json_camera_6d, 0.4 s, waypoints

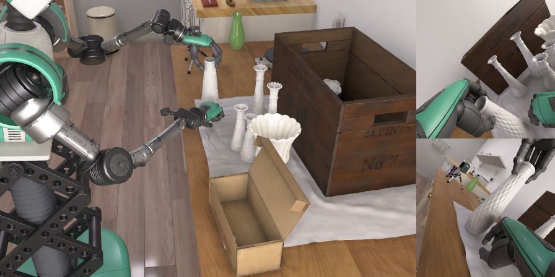R 12 -57 1608, 25 49 83, 39 -84 37, 0, tips 15 38 123, 15 61 126, 6 44 74, -10 40 66, -21 39 60. L 4 -252 1557, 30 76 58, -95 26 15, 33, tips 15 -22 124, 21 -70 125, 4 -71 125, -12 -66 122, -28 -69 109. Camera 858, 0 -83 -55
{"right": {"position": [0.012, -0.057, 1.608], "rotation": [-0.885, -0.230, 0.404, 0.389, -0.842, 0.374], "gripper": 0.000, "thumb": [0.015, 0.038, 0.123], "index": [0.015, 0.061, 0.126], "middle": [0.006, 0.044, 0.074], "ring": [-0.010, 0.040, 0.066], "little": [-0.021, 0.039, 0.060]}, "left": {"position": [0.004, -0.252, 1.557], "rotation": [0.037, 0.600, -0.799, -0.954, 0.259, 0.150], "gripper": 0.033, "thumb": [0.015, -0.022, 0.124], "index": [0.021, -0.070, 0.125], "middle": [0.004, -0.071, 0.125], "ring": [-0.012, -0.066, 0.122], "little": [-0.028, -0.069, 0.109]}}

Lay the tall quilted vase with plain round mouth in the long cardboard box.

{"right": {"position": [0.012, -0.050, 1.612], "rotation": [-0.885, -0.230, 0.404, 0.392, -0.837, 0.382], "gripper": 0.018, "thumb": [0.016, 0.020, 0.126], "index": [0.015, 0.062, 0.126], "middle": [0.006, 0.044, 0.074], "ring": [-0.010, 0.040, 0.066], "little": [-0.021, 0.039, 0.060]}, "left": {"position": [0.005, -0.279, 1.545], "rotation": [0.037, 0.599, -0.800, -0.954, 0.260, 0.151], "gripper": 0.018, "thumb": [0.020, -0.066, 0.105], "index": [0.020, -0.042, 0.115], "middle": [0.005, -0.054, 0.120], "ring": [-0.012, -0.063, 0.122], "little": [-0.028, -0.065, 0.109]}}
